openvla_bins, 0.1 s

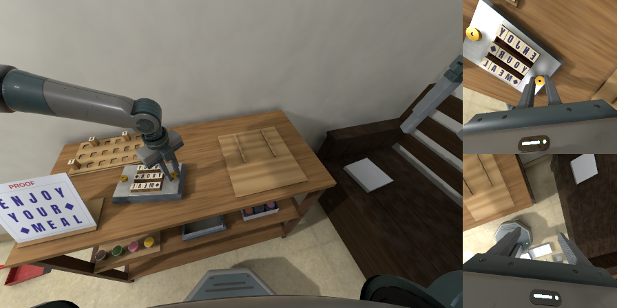R 448 -53 379, 0 65 76, 97 17 -15, 100. L -212 74 633, 1 65 76, 66 -58 49, 24. Base. Camera 587, 0 -65 -76

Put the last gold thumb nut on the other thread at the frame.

128 128 128 128 128 128 200 129 128 128 128 156 161 29 128 128 128
